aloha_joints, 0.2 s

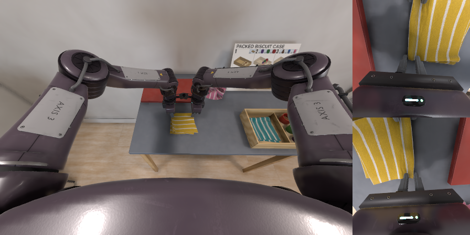R joints 95 16 -125 73 -56 16 60, 559 -105 23, 0 7 -100, 100 0 0, 16. L joints 95 3 -127 66 -53 21 68, 559 25 22, 0 -7 -100, -100 0 0, 21. Torso joints 728. Base. Head 0 56. Camera 128 0 626, 55 0 -83, 0 -100 0
[1.658, 0.057, -2.224, 1.146, -0.930, 0.361, 1.181, 0.19, 1.658, 0.284, -2.176, 1.266, -0.973, 0.280, 1.041, 0.14, 0.728, 0.000, 0.000, 0.000, 0.001, 0.978]

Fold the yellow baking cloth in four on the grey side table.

[1.658, 0.047, -2.227, 1.120, -0.931, 0.369, 1.171, 0.34, 1.658, 0.268, -2.177, 1.232, -0.978, 0.298, 1.026, 0.34, 0.728, 0.000, 0.000, 0.000, 0.000, 0.978]
